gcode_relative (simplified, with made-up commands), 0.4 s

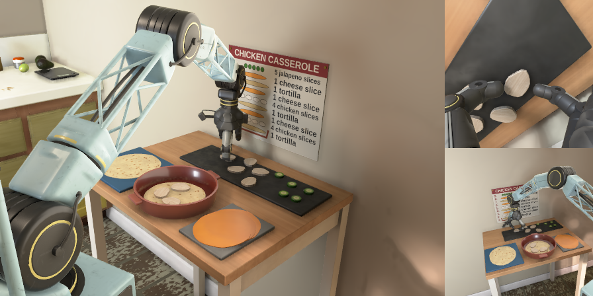R 915 94 888, 2 2 -100, 92 40 2, 47, tips 0 -37 158, 30 124 157, 0 34 160, -30 124 158. Base. Camera -273 -534 1496, 80 44 -40, 49 -87 2

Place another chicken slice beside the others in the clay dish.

G91 G1 X-1.5 Y-0.8 Z-9.8 A0.0 B0.0 C-2.6 S47.3
